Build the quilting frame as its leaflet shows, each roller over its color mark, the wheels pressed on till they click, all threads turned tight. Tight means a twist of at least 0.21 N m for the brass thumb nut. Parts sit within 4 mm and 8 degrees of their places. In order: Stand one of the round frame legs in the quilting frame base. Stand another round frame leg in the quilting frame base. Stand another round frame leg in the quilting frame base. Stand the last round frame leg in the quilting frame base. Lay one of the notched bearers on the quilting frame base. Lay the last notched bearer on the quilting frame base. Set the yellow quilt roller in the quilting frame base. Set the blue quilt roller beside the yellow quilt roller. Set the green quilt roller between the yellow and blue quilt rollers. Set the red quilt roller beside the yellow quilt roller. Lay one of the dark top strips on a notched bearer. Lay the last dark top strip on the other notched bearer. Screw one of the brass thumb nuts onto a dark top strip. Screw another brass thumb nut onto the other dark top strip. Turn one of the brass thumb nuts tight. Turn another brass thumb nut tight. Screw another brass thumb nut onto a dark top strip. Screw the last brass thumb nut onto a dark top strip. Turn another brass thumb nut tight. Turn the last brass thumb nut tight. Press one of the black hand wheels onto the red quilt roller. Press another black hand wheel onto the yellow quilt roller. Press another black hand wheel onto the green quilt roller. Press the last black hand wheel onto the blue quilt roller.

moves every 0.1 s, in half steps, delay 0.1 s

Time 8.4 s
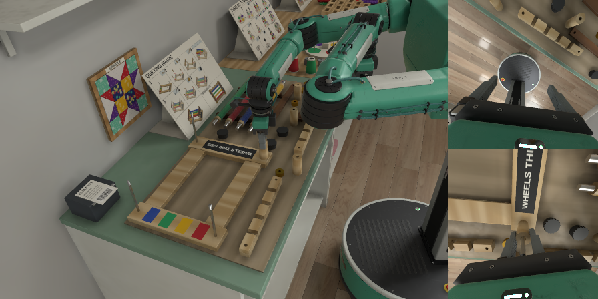C538 R514697505500600501520499598028e560635586 L591661515499600500508500600110e546615435

hold
hold
hold
R504488500
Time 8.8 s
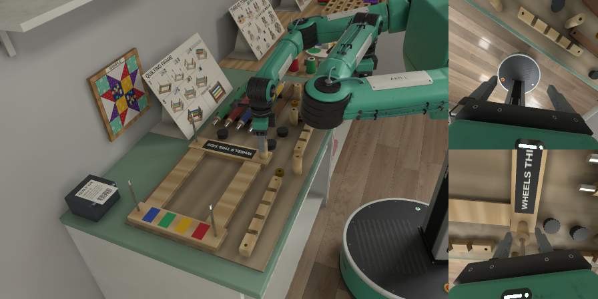C538 R514698506500600501520499598050e560635586 L590661515500600500508500600110e546615435

R502472500
R502442502
R502410504
R507388514
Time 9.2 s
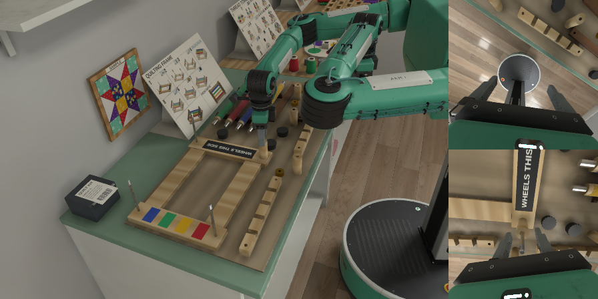C538 R514689506499600501519499598050e560632586 L590661515500600500508500600110e546615435

R514380531
R523392560500502498500
R531418588
R536450608500500500500
